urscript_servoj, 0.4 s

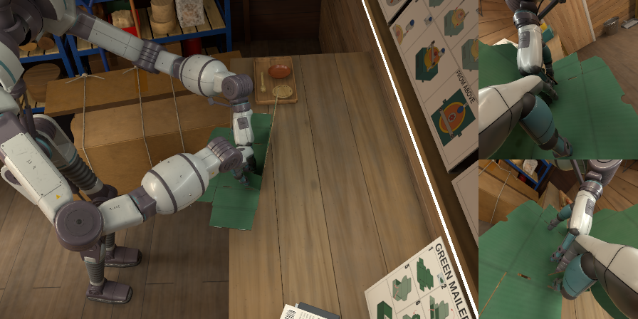R joints 58 39 -63 91 70 -51 -37, 705 -96 36, 21 -6 -98, 28 96 0, 0, tips 20 42 152, 26 59 153, 9 57 75. L joints 47 24 -43 86 63 -68 -38, 684 19 22, 3 -1 -100, -30 95 -2, 105, tips 21 4 153, 30 -121 154, 6 -122 155. Torso joints 558. Base. Camera 826 -1171 1278, -9 68 -73, 100 8 -5
servoj([1.0103, 0.6797, -1.1046, 1.5840, 1.2163, -0.8944, -0.6469]) # right
rq_move(255) # right
set_thumb([0.020, 0.042, 0.152]) # right
set_index([0.026, 0.059, 0.153]) # right
set_middle([0.009, 0.057, 0.075]) # right
servoj([0.8124, 0.4186, -0.7546, 1.4967, 1.1021, -1.1933, -0.6687]) # left
rq_move(30) # left
set_thumb([0.021, 0.004, 0.153]) # left
set_index([0.030, -0.121, 0.154]) # left
set_middle([0.006, -0.122, 0.155]) # left
set_torso([0.558])
set_base([0.000, 0.000, 0.0000])

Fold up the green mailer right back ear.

servoj([1.0136, 0.6617, -1.1064, 1.5405, 1.2478, -0.8941, -0.6879]) # right
set_thumb([0.025, 0.072, 0.140]) # right
set_index([0.031, 0.034, 0.138]) # right
set_middle([0.009, 0.056, 0.079]) # right
servoj([0.8153, 0.4047, -0.7587, 1.4550, 1.1085, -1.1806, -0.6993]) # left
rq_move(26) # left
set_thumb([0.023, 0.001, 0.154]) # left
set_index([0.030, -0.120, 0.155]) # left
set_middle([0.005, -0.131, 0.155]) # left
set_torso([0.555])
